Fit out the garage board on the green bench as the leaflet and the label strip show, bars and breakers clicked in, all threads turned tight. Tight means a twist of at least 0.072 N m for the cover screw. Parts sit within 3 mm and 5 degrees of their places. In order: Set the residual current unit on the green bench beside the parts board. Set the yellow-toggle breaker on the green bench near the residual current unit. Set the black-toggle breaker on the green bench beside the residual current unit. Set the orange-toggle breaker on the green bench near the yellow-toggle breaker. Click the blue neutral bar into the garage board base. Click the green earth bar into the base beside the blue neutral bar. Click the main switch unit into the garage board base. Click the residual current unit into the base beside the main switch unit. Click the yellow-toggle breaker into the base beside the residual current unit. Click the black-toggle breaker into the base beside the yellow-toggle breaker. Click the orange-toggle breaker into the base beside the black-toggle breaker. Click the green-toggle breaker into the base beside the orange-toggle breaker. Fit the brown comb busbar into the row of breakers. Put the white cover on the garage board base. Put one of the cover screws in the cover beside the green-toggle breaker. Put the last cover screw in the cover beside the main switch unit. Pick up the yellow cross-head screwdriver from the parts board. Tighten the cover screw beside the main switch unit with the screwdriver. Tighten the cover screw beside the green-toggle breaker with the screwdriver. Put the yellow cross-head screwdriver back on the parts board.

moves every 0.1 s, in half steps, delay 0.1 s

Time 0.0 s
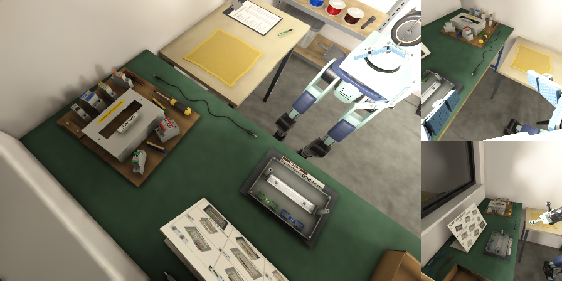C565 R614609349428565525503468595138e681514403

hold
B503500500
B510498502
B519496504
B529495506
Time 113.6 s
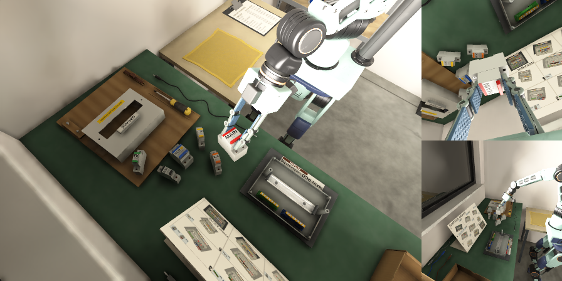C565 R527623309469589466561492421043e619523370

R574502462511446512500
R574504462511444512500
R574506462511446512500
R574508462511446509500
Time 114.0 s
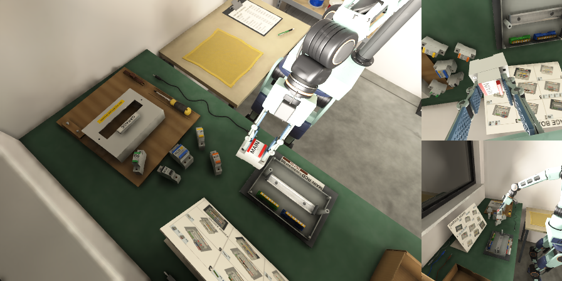C565 R545623300475589463589507456043e622520376

R574510462509444508500
R573510463508444505500
R572512465509444501500e499504487
R570516464507446497500
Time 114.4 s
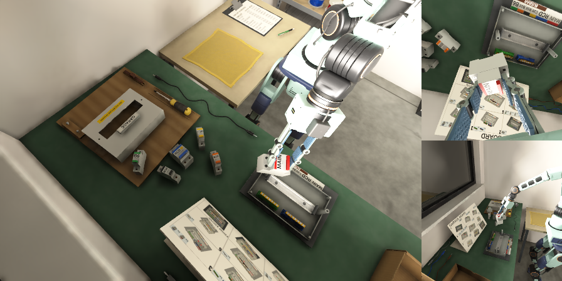C565 R561626291486591461599514497043e622520376

R570518464504446493500
R567518469502446489500
R565518468501444487500
R564520467498444485500
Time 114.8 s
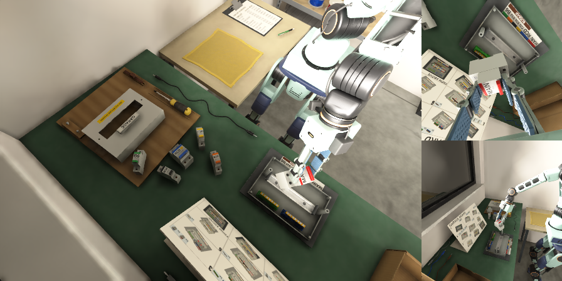C565 R576630284507593463592508537043e617523369

R564522467493446484500
R561526470491450485500
R555534473491456485500
R538552481492470490500e482532453
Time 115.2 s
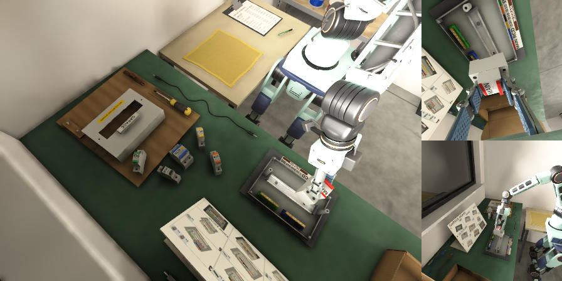C565 R588635278528590466574502567043e612527363

R521566489494484494500
R508572498
R499574502500498500500
R499566502
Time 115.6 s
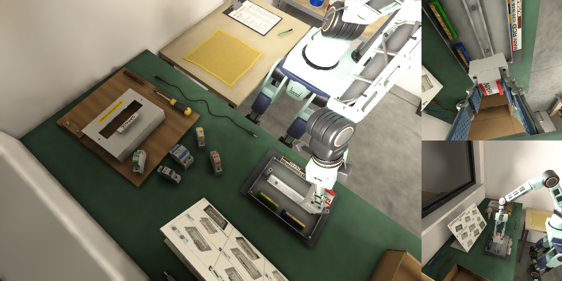C565 R594648275538587468563501578043e608534353

R500550500
R499526502
hold
hold
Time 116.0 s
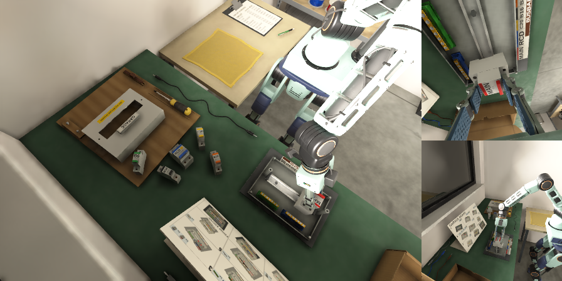C565 R593660275538587468563501578043e605539349

hold
hold
R513508491
R525518483
R524522484
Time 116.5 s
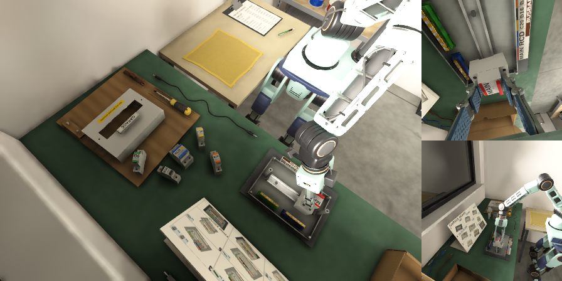C565 R595661274538587469563500578043e606540347

R513516491499502502500
R507514497
R503512499500500500500
R500508500
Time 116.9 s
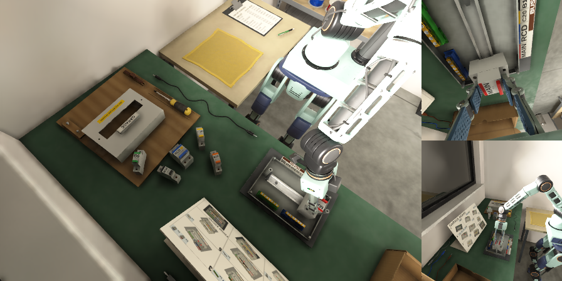C565 R598665272537587468563501577043e607542346

hold
hold
R501512498502500501500e510508492
R504522498
